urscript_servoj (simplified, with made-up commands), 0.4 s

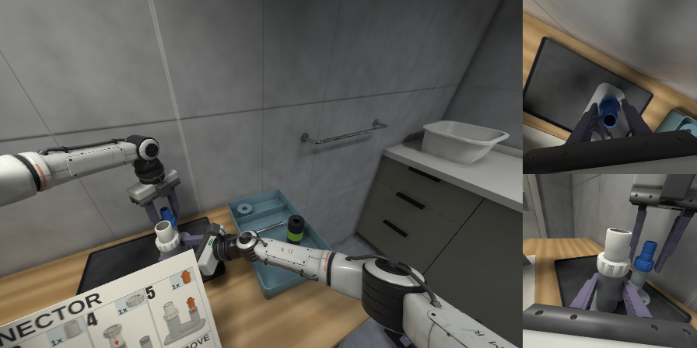R joints 59 -2 -89 55 -36 19 -86, 514 270 74, 16 94 -31, 99 -17 0, 51. L joints 96 33 -110 57 103 -79 84, 600 303 112, 0 0 -100, 88 -47 0, 55. Torso joints 377. Base. Camera 159 0 568, 85 0 -53, 0 -100 0
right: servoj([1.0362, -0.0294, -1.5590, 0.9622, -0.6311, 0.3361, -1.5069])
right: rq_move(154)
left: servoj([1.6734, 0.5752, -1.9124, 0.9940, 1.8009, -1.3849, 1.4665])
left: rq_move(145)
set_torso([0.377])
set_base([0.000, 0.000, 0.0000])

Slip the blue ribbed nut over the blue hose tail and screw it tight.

right: rq_move(195)
left: servoj([1.6855, 0.5714, -1.9419, 0.9936, 1.8257, -1.3731, 2.2555])
set_base([0.000, 0.000, 0.0001])
